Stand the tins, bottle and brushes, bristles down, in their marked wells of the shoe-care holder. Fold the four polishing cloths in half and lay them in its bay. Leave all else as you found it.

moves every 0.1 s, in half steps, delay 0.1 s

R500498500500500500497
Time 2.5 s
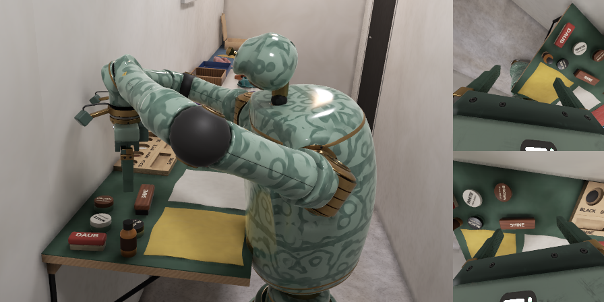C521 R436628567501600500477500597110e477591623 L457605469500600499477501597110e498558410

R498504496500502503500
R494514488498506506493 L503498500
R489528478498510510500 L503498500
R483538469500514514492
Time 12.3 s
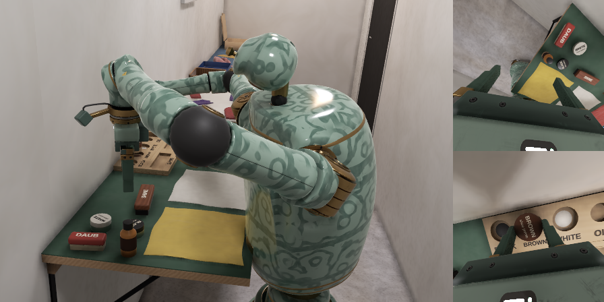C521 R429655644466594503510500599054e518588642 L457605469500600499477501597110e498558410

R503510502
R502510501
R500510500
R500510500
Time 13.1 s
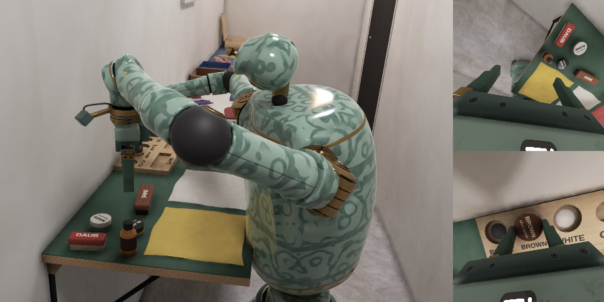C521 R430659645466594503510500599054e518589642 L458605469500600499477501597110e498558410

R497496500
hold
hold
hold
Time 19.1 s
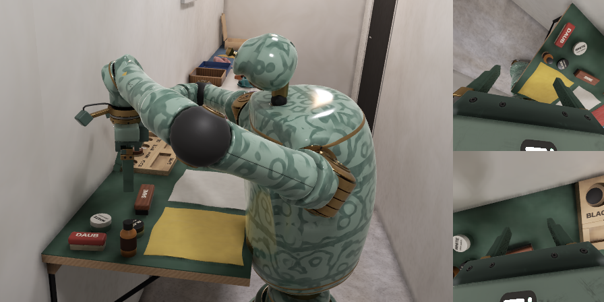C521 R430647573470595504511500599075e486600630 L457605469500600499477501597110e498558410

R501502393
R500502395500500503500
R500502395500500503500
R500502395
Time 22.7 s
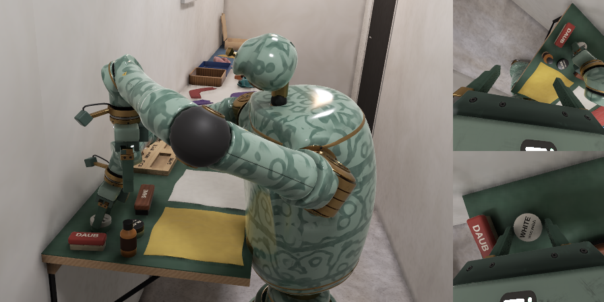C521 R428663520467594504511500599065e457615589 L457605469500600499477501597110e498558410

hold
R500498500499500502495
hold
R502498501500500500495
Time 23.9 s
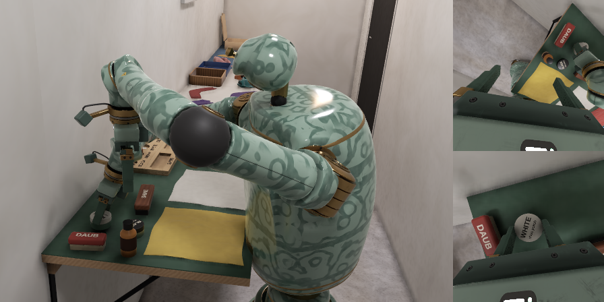C521 R428658520466594503511501599054e456612589 L457605469500600499477501597110e498558410

R502434514
R501434530
R501452562
R502474589
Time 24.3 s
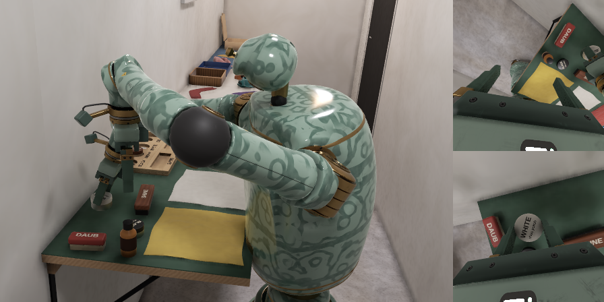C521 R428646526466594504511500599054e457603595 L457605469500600499477500597110e498558410

R503488604
R502496609e560506593
R502500609
R503500607
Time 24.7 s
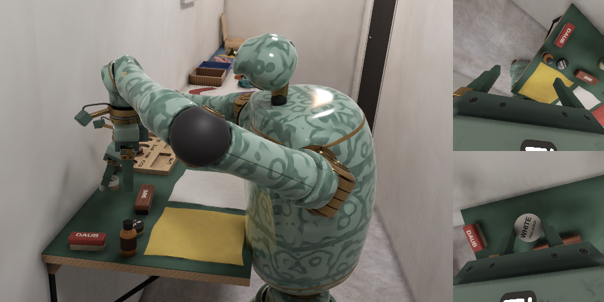C521 R428644549467594504511500599054e469603615 L457605469500600499477500597110e498558410

R502498609502500501500
R502498609
R502498609
R502500609
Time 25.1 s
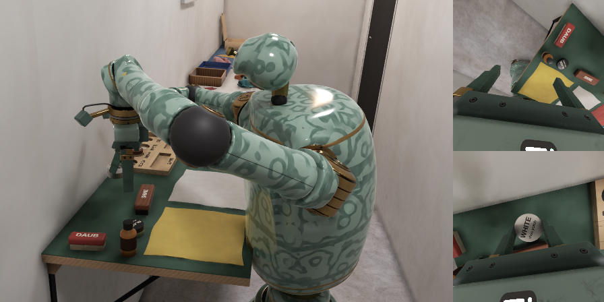C521 R429644572466594504510500599054e486600630 L457605469500600499477501597110e498558409

R502500609
R502498609
R503498607
R503498607
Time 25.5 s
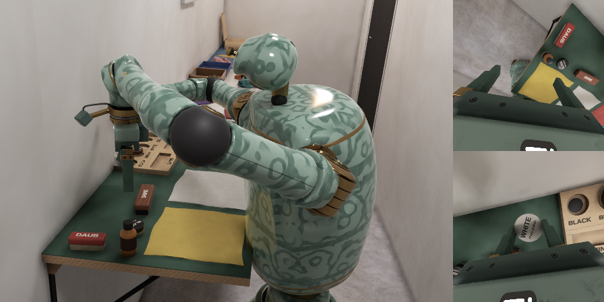C521 R429644595466594504510500599054e503593639 L457605469500600499477501597110e498558409

R503498607
R502498606
R502498609
R502498609e540486506
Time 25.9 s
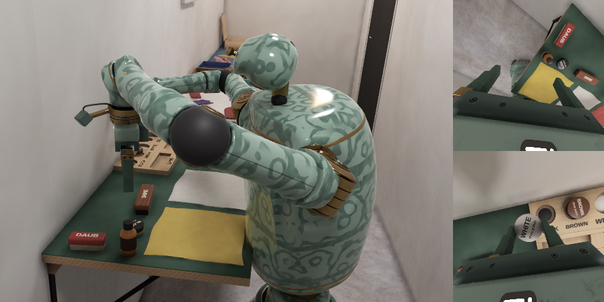C521 R429644618466594504511500599054e515587642 L457605469500600499477501597110e498558409

R502498609e531496505
R502498606
R503498607
R504502606
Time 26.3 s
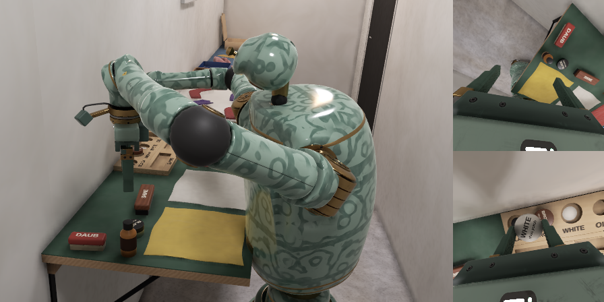C521 R430644641466594503510500599054e520586643 L457605469500600499477501597110e498558410

R503508600
R503518590
R502530570
R505540549
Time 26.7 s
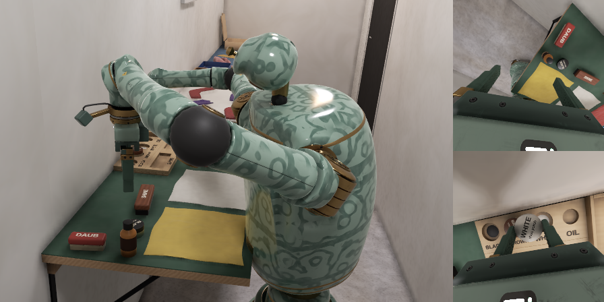C521 R430648660466594503511500599054e519587642 L457605469500600499477501597110e498558410

R504536529
R503526519
R503512509
hold
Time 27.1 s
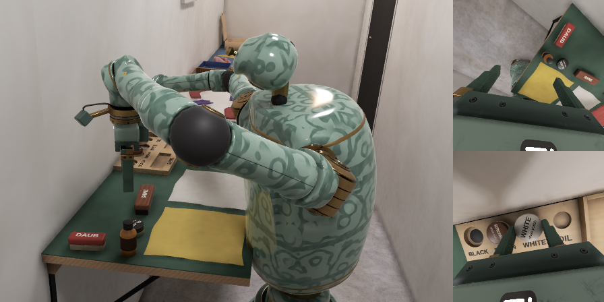C521 R431654665466594504511500599054e517588642 L457605469500600499477501597110e498558410

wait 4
R500498497
hold
hold
hold
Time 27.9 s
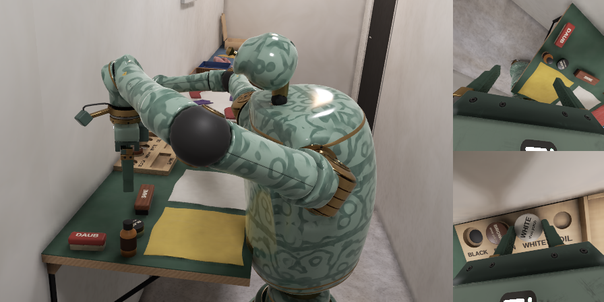C521 R431654665466594504511500599054e517588642 L457605469500600499477501597110e498558410

R503500500
R503504500
R504508501
R504510501
R504510501
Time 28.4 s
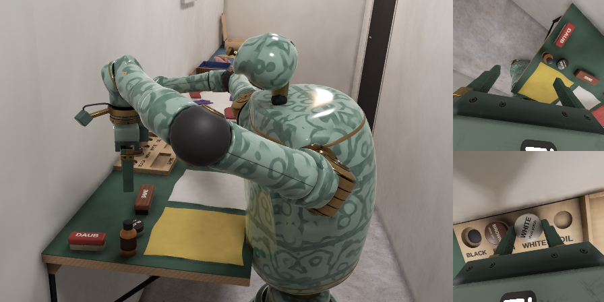C521 R431656665466594504511500599054e517588642 L457605469500600499477501597110e498558410

R503510500
R503510500
R502510501
R502510501
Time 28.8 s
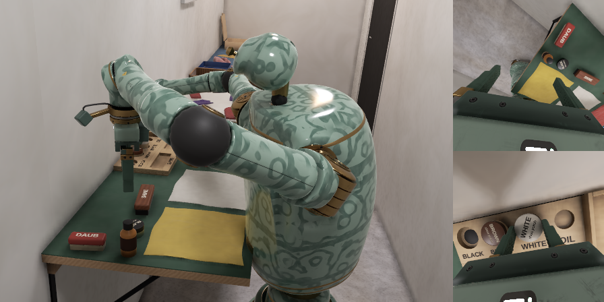C521 R431658665466594504511500599054e517589642 L457605469500600499477501597110e498558410

R500510500
R501510498
R501510498
R500508500
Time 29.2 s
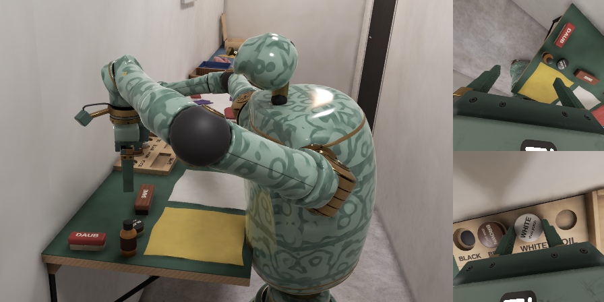C521 R431660665466594504511500599054e516589642 L457605469500600499477501597110e498558410

R500510500
R500498500500500500500
hold
hold
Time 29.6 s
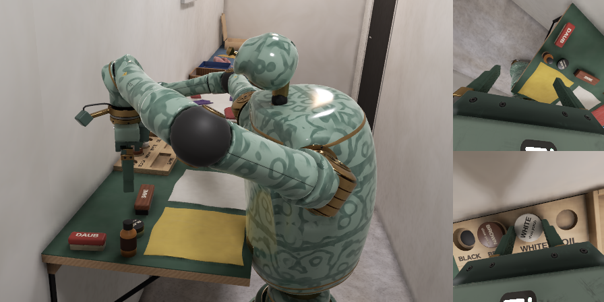C521 R431660665466594504511500599054e516589642 L457605469500600499477501597110e498558410

R503498500
hold
hold
R500498500500500500517
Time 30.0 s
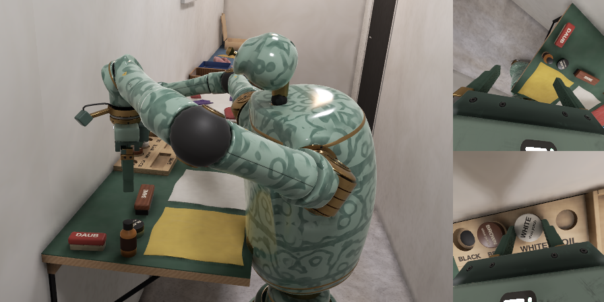C521 R431660665466594504511500599054e516589642 L457605469500600499477501597110e498558410

hold
hold
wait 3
R503488500 L500500497
R503472500 L497502493500502500497
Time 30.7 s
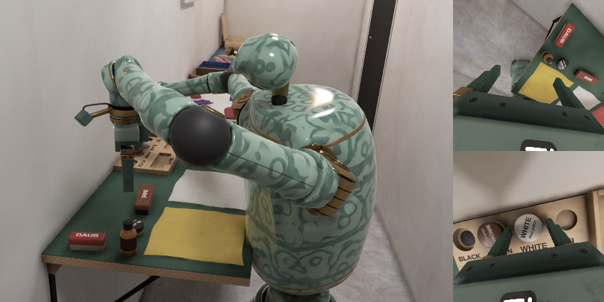C521 R431660665466594504511500599071e517589642 L457605469500600499477501597110e498558409

R504454498 L496502488
R505444493 L496504485500502500497
R507440476 L495504482500504500500
R510446451 L494506481500504500497
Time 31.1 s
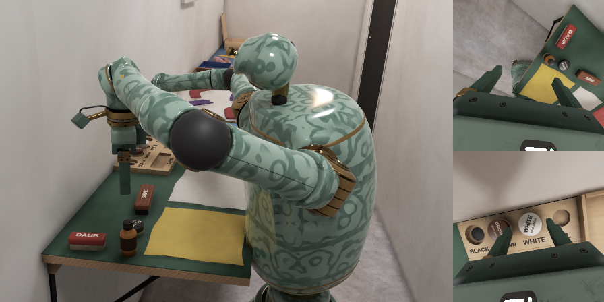C521 R432649663466594504511500599071e520586643 L456606466500600499479501598104e498560408

R513466421 L492506480500504500500
R514488400 L492506480500504500497
R515500391e517490500 L494506481500504500500
R515504391e510496500 L494506481500504500497
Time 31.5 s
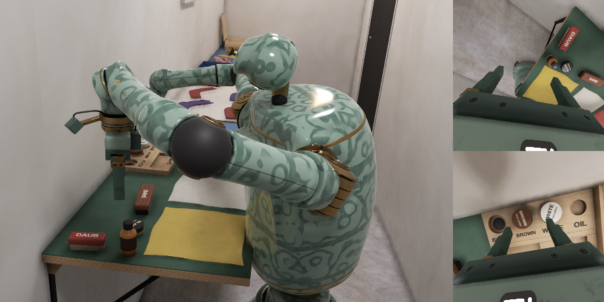C521 R435645644466594505511499599071e525582642 L454607462500600500482501598098e499562405

R515504391e500498500 L494504481500504500500
R514504388 L492504480500504500497
R514502388 L492506480499504502500
R516504389498500499503 L494508481500504500500
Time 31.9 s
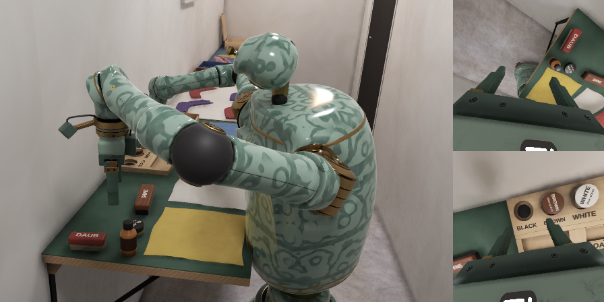C521 R438646621466594505511499599071e524582642 L453609458500600499485501599092e499564403

R514502393 L494506481500504500500
R514502393 L494504481500504500495
R515502391 L494506481
R515502391 L492506480500504500497
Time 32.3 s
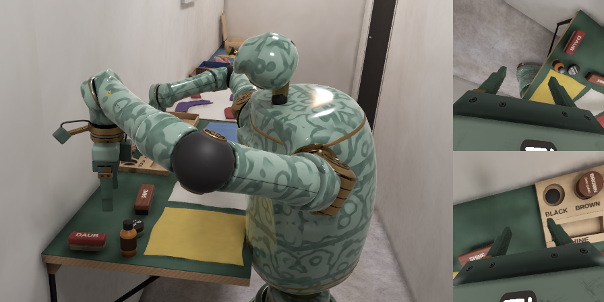C521 R441646598466594504511499599074e514586642 L451610454500600500487500599087e500566401

R514504393 L492506480
R513504390 L492506480500504500497
R514502393 L494506481500504500500
R514502393e400560447 L494506481500504500497
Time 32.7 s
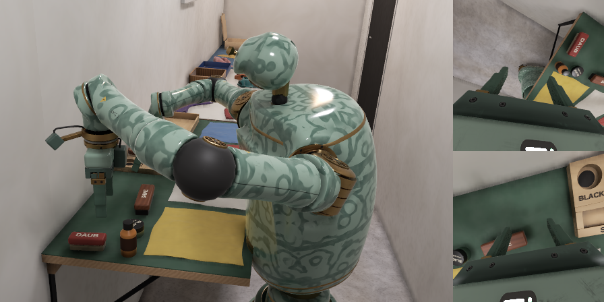C521 R444647575466594504511499599074e496599636 L449612450500600500490500600081e501568399

R515502391e396550435 L494504481500504500500
R515502391 L494506481500504500497
R515502391 L494506481499504502500
R515502391 L494506481499504502497
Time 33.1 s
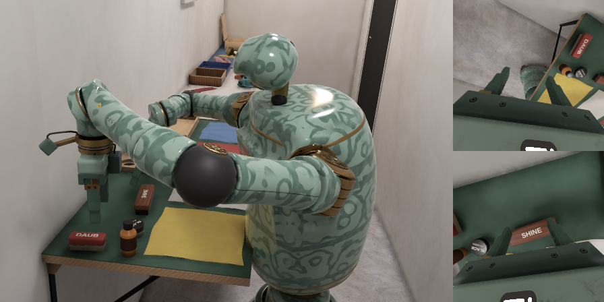C521 R447648551466594504511499599074e475608620 L448613446500600499493501600075e501570398

R515502391 L492504480502504501500
R515506394 L492504480502504501500
R514512403 L494506481500504500500
R511518415e461512412 L494506481500504500495
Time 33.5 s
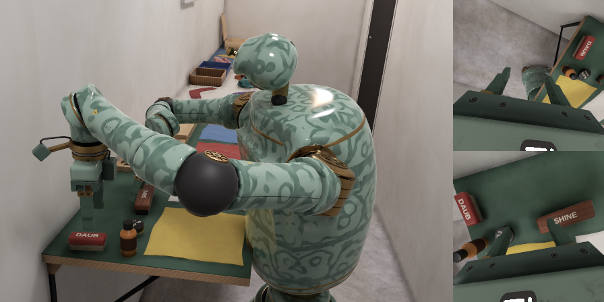C521 R449649529466594505511499599074e459607597 L446614441500600500497500600072e502572396

R509524428e475524427 L494504484
R507528441 L494504484500502500500
R505524457 L496504488500502500500
R505516472 L497502493500502500500
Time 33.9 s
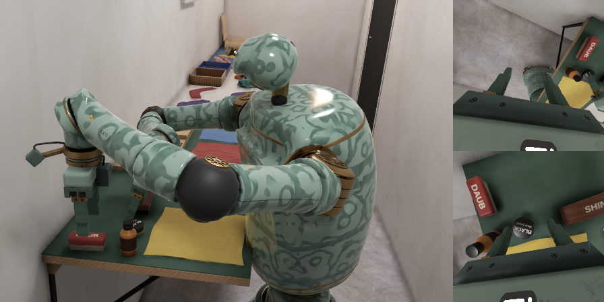C521 R451655516466594505511499599074e455612584 L444616438500600500498500600067e502573395

R503508485 L500500497
hold
hold
L502498501
hold
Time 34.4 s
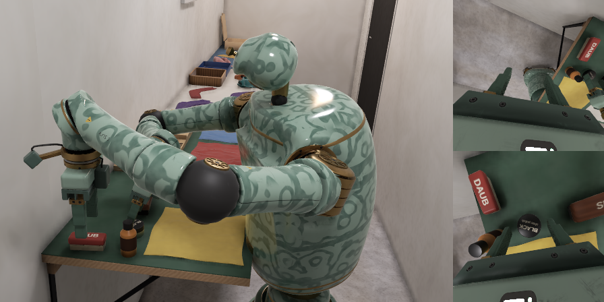C521 R451656514466594504511500599074e455613582 L444616437500600500499500600067e502574395

hold
R500498503 L502498501
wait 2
R502500501 L502498501
hold
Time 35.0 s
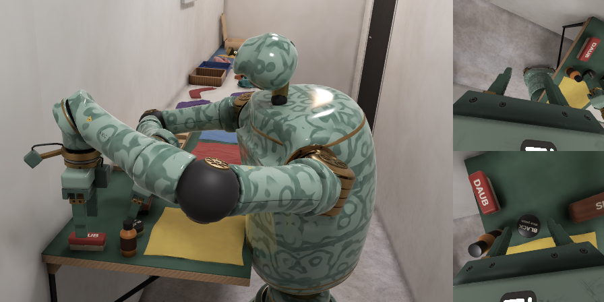C521 R451656515466594504511500599074e455612582 L444615438500600500499500600067e502574395

hold
R500506500
R501514498
R503522500498500499500
R501528498
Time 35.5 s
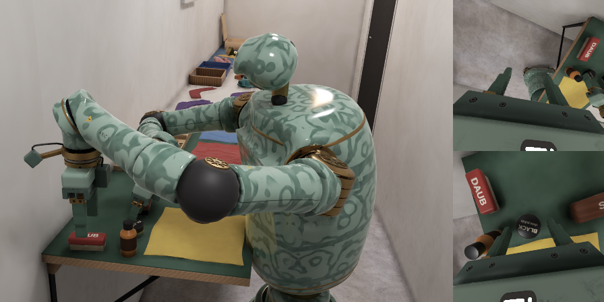C521 R451659515466594504511500599074e456615583 L444615438500600500499500600067e502573395

R501526498
R501518498
hold
hold
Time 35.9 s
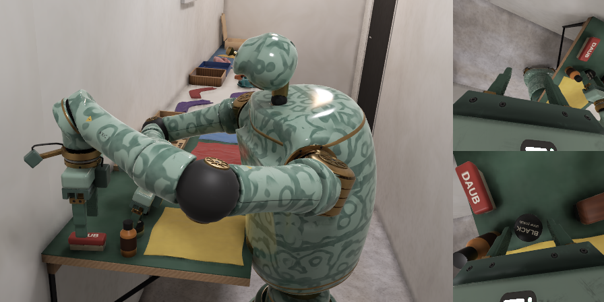C521 R451663514466594504511500599074e457619583 L444615438500600500499500600067e502573395

hold
R502500501500500500495
hold
R502500501500500500495
hold
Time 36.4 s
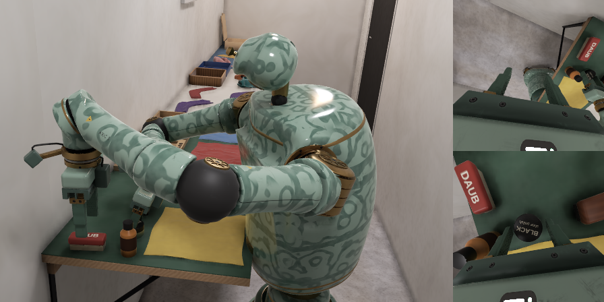C521 R451663514466594504511500599065e457619583 L444615438500600500499500600067e502573395

R501498498500500500495
Re503508500
R500498500500500500495
hold
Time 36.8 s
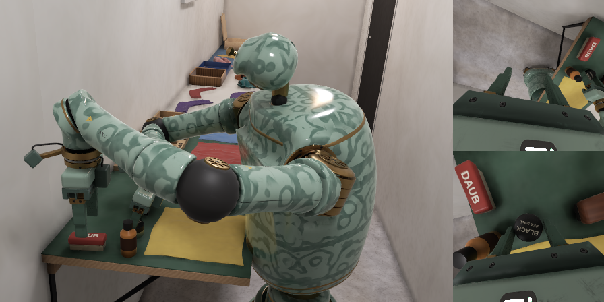C521 R451663514467594503511500599055e457620583 L444615438500600500499500600067e502573395

R502500501499500502495
hold
R500500500500500500500
R500500500501500498505
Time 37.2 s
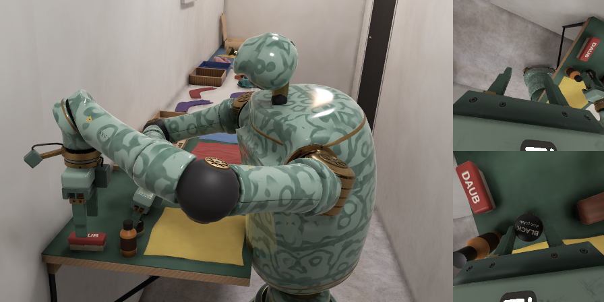C521 R451663514466594503511501599054e457620583 L444615438500600500499500600067e502573395

R500500500500500500500
hold
hold
R502488501
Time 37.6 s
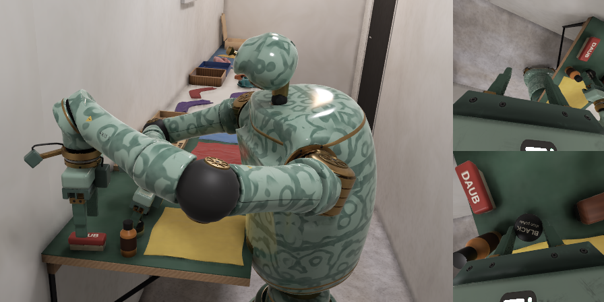C521 R451663514466594503511500599054e457620583 L444615438500600500499500600067e502573395

R500472503
R502454504
R503444507
R500436514502500501500e485424511
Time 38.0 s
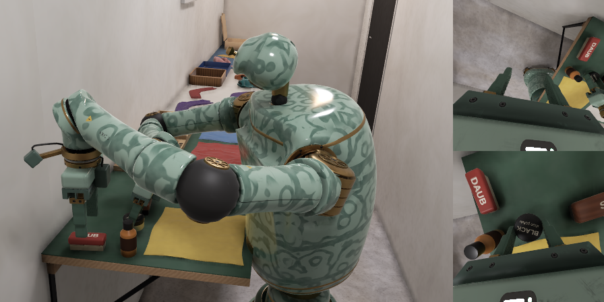C521 R451655515466594503511501599054e455612583 L444615438500600500499500600067e502573395

R495434531
R488452560
R480474588
R476490605
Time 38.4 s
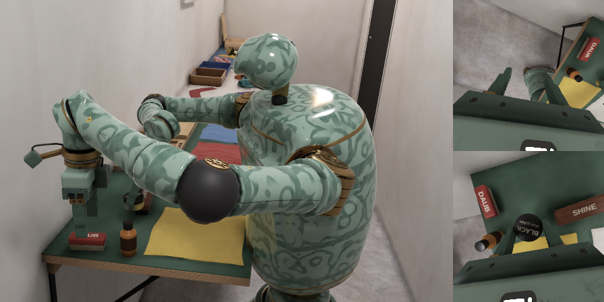C521 R449645526466594503511501599054e457602596 L444615438500600500499500600067e502573395

R475496607e562516607 L502498501
R476500605e570518600
R476502605e577514593
R475502607e584504586
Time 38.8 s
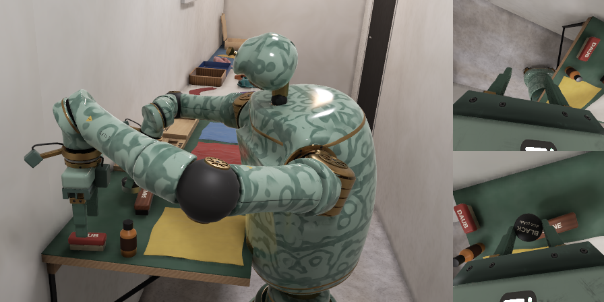C521 R443645549466594503511501599054e472605618 L444615438500600500499500600067e502574395

R475500607
R476500605
R476500605
R476500605
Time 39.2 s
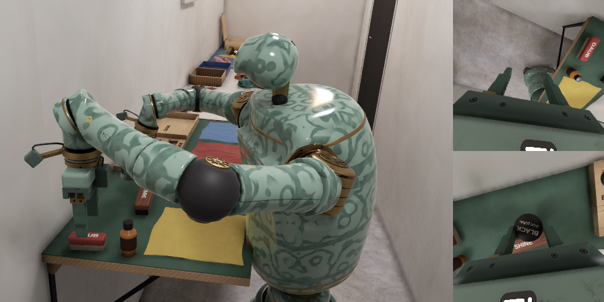C521 R438645572466594503511500599054e491601633 L444615438500600500499500600067e502573395

R476500605
R476500605
R476500605
R475498607
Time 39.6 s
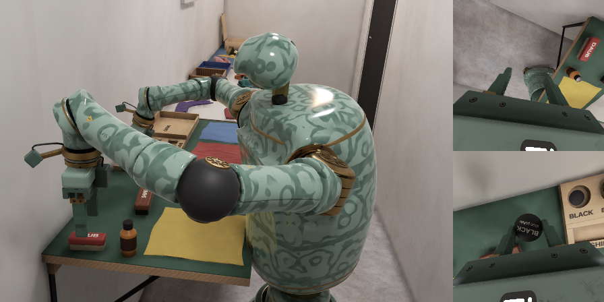C521 R432646594466594503511500599054e505592640 L444615438500600500499500600067e502573395

R476500605
R479508600
R484516593
R493526573
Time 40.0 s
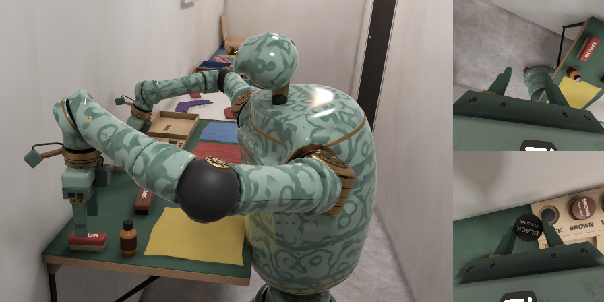C521 R427647616466594503511501599054e512587641 L444615438500600500499500600067e502573395

R501534552e509500501
R502532533e506506502
R502522521
R502512511
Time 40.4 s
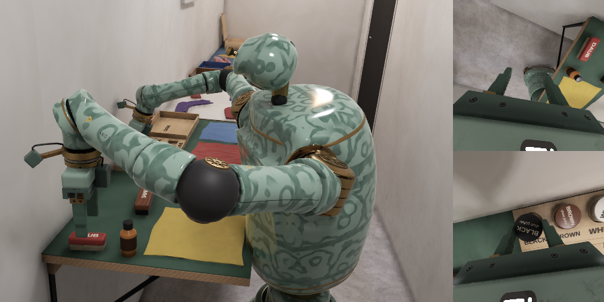C521 R427654624466594503511500599054e514587642 L444615438500600500499500600067e502573395

hold
hold
hold
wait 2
R502498497
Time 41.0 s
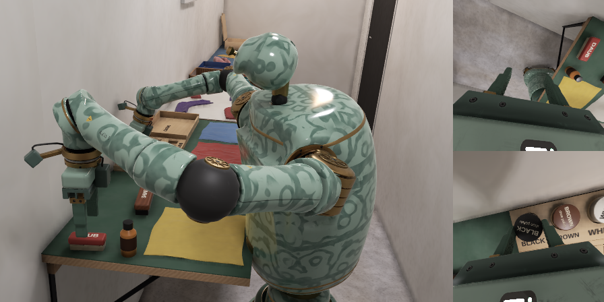C521 R427655625466594504511500599054e514587642 L444615438500600500499500600067e502573395

hold
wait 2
R500500500
R500504500
R500508500
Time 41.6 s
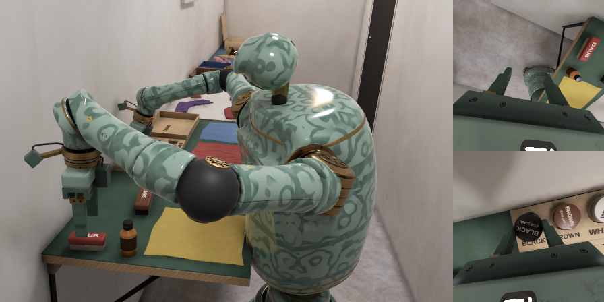C521 R427655624466594504511500599054e514587642 L444615438500600500499500600067e502573395

R500510500
R500510500
R500510500
R500510500
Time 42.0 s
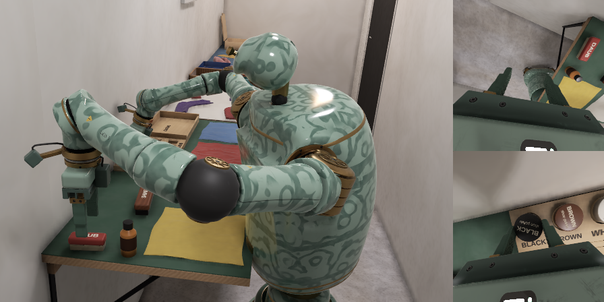C521 R427657624466594504511500599054e513588642 L444615438500600500499500600067e502573395

R500510500
R503510500
R503510500
R502510501
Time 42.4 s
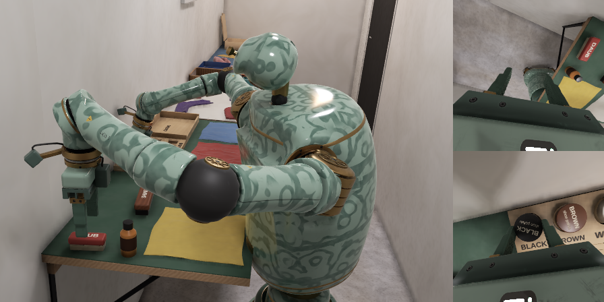C521 R427660624466594503511500599054e513588641 L444615438500600500499500600067e502573395

R500508500
R500508500
R500508500
R500498500
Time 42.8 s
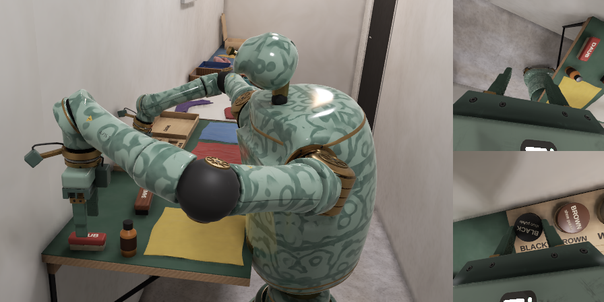C521 R427661624466594504511500599054e512589641 L444615438500600500499500600067e502573395

hold
hold
R503498500
hold
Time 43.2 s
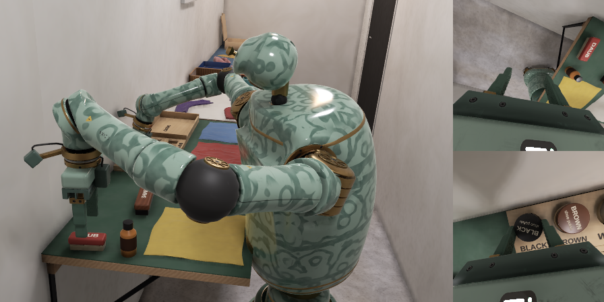C521 R427661624466594504511500599054e512589641 L444615438500600500499500600067e502573395

hold
R500500500500500500517
hold
hold
